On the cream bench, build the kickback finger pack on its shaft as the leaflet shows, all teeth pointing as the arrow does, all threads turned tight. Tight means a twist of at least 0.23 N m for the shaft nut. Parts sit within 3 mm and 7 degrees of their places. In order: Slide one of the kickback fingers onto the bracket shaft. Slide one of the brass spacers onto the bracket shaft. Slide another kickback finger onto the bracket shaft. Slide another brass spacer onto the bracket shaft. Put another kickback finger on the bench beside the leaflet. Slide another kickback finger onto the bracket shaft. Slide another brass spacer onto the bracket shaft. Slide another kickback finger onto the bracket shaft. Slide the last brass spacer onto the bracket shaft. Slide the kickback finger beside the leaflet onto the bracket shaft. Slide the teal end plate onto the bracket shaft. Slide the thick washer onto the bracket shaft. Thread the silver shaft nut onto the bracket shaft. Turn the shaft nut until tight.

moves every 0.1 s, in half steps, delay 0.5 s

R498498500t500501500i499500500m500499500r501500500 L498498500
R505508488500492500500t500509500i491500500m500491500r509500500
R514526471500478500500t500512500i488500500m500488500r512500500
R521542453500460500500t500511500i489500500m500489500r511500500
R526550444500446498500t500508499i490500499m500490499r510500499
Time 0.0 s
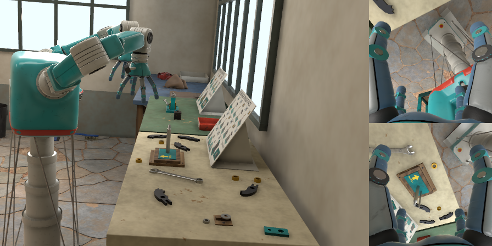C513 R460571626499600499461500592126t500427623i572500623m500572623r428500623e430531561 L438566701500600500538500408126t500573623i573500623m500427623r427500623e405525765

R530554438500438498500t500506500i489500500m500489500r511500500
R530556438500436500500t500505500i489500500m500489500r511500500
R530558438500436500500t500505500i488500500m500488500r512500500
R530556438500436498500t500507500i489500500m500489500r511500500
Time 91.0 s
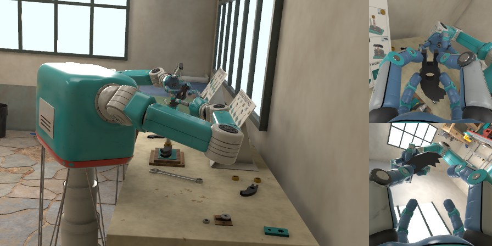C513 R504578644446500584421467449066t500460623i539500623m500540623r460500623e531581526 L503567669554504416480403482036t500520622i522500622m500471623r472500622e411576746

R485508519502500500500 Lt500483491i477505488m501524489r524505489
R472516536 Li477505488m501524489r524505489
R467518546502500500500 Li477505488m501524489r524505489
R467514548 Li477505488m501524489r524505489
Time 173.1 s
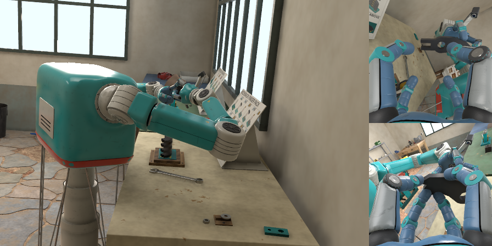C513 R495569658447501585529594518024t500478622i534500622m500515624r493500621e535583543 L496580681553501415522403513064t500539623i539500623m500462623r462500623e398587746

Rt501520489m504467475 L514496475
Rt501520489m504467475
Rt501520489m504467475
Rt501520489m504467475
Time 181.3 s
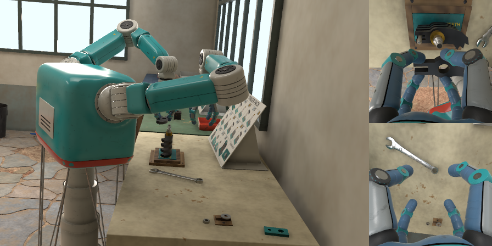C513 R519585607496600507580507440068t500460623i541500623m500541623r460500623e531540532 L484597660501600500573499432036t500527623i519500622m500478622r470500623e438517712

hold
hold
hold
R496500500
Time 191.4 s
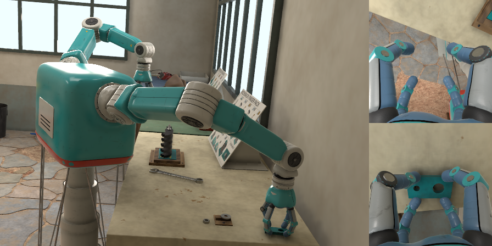C513 R572637516500600501564501423045t500472622i530500623m500530622r470500622e510549496 L456587706499600500592501462064t500539623i538500623m500461623r461500623e392518738

R446460589500526500500
R446462589500528500500
R444464588500528500500
R442468590502528500500
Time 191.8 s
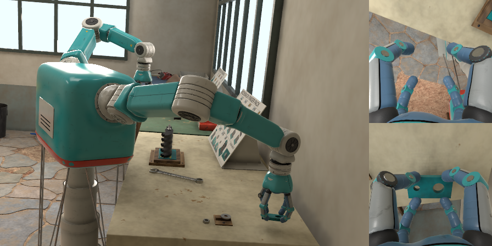C513 R568626523500600501559500419045t500472622i530500623m500530622r470500622e506543494 L456587706499600500592501462064t500539623i538500623m500461623r461500623e392518738

R444468590502528500500
R444468590502528500500e528502524
R444470590502526500500
R444468590502526498500
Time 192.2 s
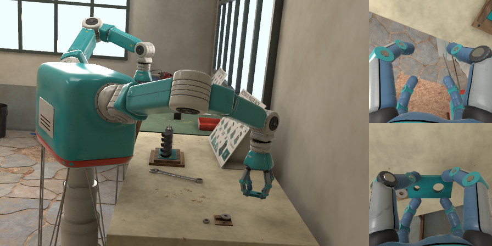C513 R556618542501600500542500409045t500472622i530500623m500530622r470500622e505542495 L456587706499600500592501462064t500539623i538500623m500461623r461500623e392518738

R444472590500528500500
R444472590500528500500
R444472590502528500500
R444472590502528500500
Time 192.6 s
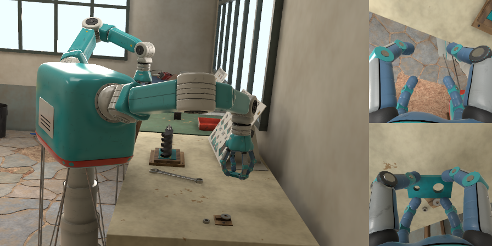C513 R544612562501600500523500403045t500472622i530500623m500530622r470500622e511542499 L456587706499600500592501462064t500539623i538500623m500461623r461500623e392518738

R444472592502528500500e552496590
R444472592502528500500e548494599
R444474592502528500500e541496603
R442476592502528500500e533492610
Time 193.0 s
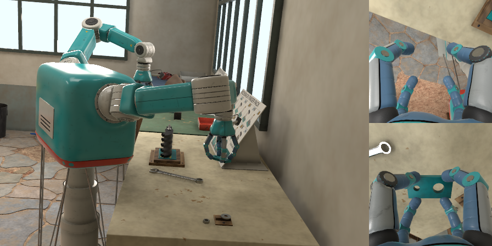C513 R532606581502600500504500400045t500472622i530500623m500530622r470500622e522545511 L456587706499600500592501462064t500539623i538500623m500461623r461500623e392518738

R442476590502528500500
R442476592502528500500
R444476592502526500500
R444478592502526498500
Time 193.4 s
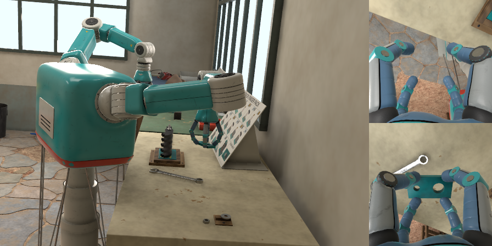C513 R520600601503600500483501401045t500472622i530500623m500530622r470500622e533544532 L456587706499600500592501462064t500539623i538500623m500461623r461500623e392518738

R442480592502528498500
R442482592502528500500
R442486592502526500500
R444492590502524500500
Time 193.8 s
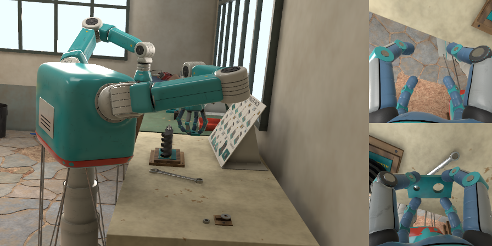C513 R507596621503600500463501407045t500472622i530500623m500530622r470500622e536541558 L456587706499600500592501462064t500539623i538500623m500461623r461500623e392518738

R448498585502522500500
R457508569502516500500
R469520548502510500500
R482522527502506500500
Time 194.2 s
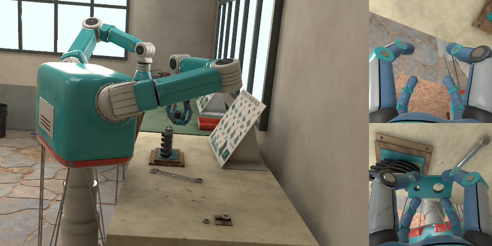C513 R495593641504600500445502416045t500472622i530500623m500530622r470500622e530538582 L456587706499600500592501462064t500539623i538500623m500461623r461500623e392518738

R493510512
hold
R498496498
hold
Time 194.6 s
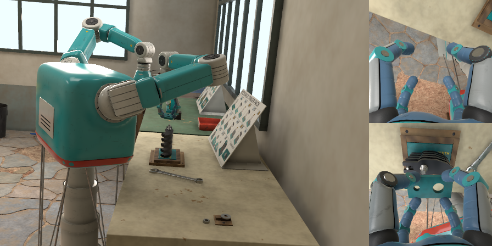C513 R485594658504600500434502425045t500472622i530500623m500530622r470500622e522539598 L456587706499600500592501462064t500539623i538500623m500461623r461500623e392518738

R506496500500500496500
R520494503501502490500
R524498504501502488500
R516508501501500492500e498494500
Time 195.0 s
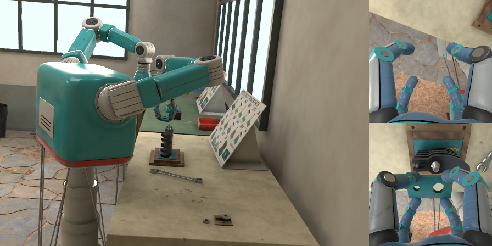C513 R484597661504600500433503426045t500472622i530500623m500530622r470500622e521540599 L456587706499600500592501462064t500539623i538500623m500461623r461500623e392518738

R506516498
R500518498
R498520500
R498520500
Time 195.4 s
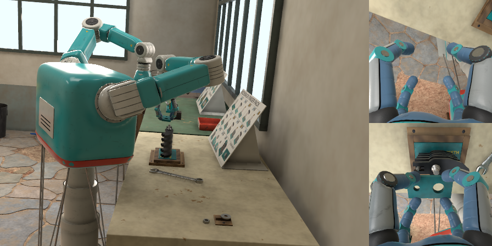C513 R487596661508600501432506427045t500472622i530500623m500530622r470500622e521538599 L456587706499600500592501462064t500539623i538500623m500461623r461500623e392518738

R498518500
R498516498
R500514498
R500512500
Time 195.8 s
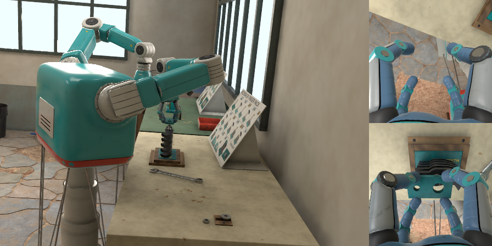C513 R488600661511599501433508426045t500472622i530500623m500530622r470500622e521540599 L456587706499600500592501462064t500539623i538500623m500461623r461500623e392518738

R498508500
hold
hold
Rt500510497i483500495m500479493r520500493
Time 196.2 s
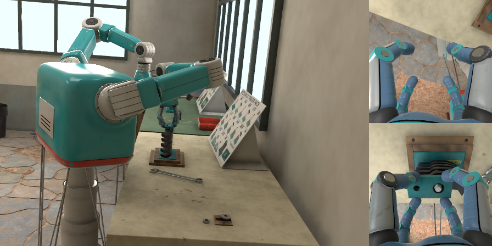C513 R488605661511599501433508426045t500472622i530500623m500530622r470500622e522542600 L456587706499600500592501462064t500539623i538500623m500461623r461500623e392518738

Rt500499502i501500502m500492500r498500503
Rt500477505i529500504m500517505r468500503
Rt500464503i554500494m500537502r443500493
Rt500463500i560500485m500536500r445500487
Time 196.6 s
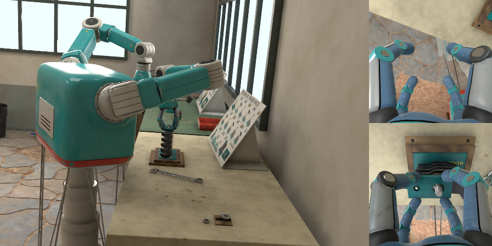C513 R488606662511599501433508426045t500472622i530500623m500530622r470500622e522543600 L456587706499600500592501462064t500539623i538500623m500461623r461500623e392518738

Rt500475496m500526496r463500483
Rm500514496r483500488
hold
Rt500498499i504500496r493500494
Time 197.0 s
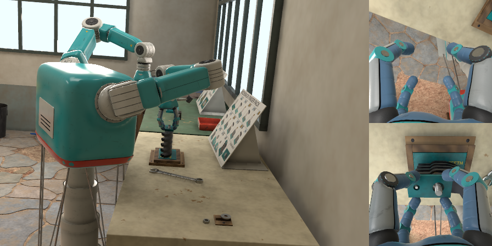C513 R488606661511599501433508426063t500460626i543500627m500537626r455500627e522543600 L456587706499600500592501462064t500539623i538500623m500461623r461500623e392518738

hold
R498488498t500510500m500492500
R498472498t500513500m500488500r498500498
R507456492t500512500i503500497m500489500
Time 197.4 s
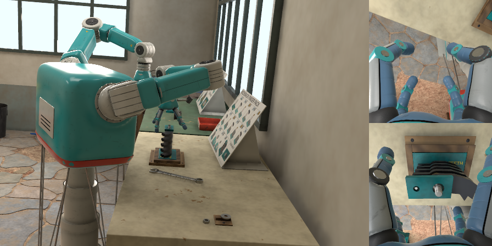C513 R488607661511599501433508426126t500429624i593500611m500570624r409500613e522543600 L456587706499600500592501462064t500539623i538500623m500461623r461500623e392518738

R519446481500498500500t500508500m500489500
R537452460500496500500t500506500m500489500
R556472438498494502500t500505500m500489500
R568492418498492502500t500505500m500489500
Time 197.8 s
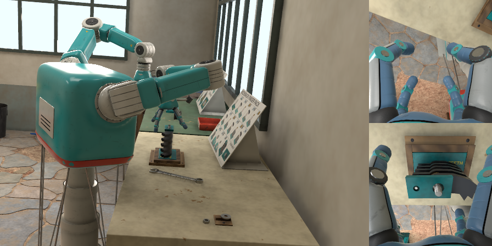C513 R488605661511599501433508426121t500433624i593500611m500568624r405500610e522541600 L456587706499600500592501462064t500539623i538500623m500461623r461500623e392518738

R570500412498490502500t500506500m500489498
R566502410498490502500t500507500m500489495
R560504408498490502500t500508500m500488491
R556508406498490502500t500508498m500487489
